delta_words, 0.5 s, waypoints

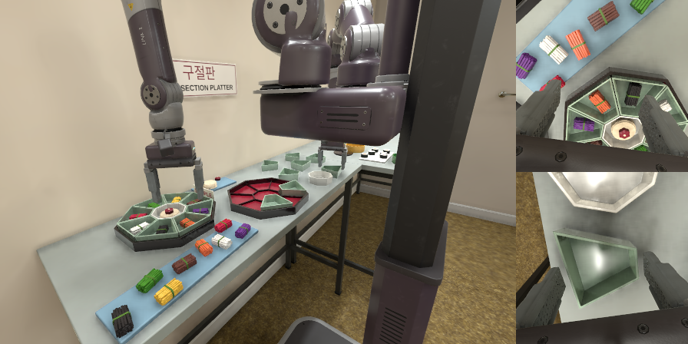R 322 329 1002, 0 100 1, -87 0 49, 91. L -196 222 499, 0 100 0, -100 0 -8, 91. Base. Camera 372, -1 33 94, 100 4 0

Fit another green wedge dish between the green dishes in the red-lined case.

R down 8 tipaway 0 close 15 L right 0 B500500500
